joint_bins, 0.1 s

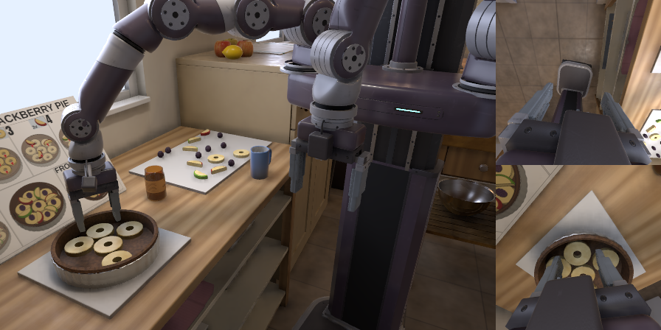R joints 30 84 -7 65 -1 37 81, 506 -451 66, 0 -2 -100, -94 35 0, 64. L joints -33 23 32 104 0 22 33, 351 2 213, 0 0 -100, 0 -100 0, 94. Torso joints 842. Base. Camera 849 201 502, -74 -53 -42, -59 81 0

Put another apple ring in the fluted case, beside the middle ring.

131 112 133 149 128 117 122 175 128 128 128 128 128 128 128 255 128 128 128 128
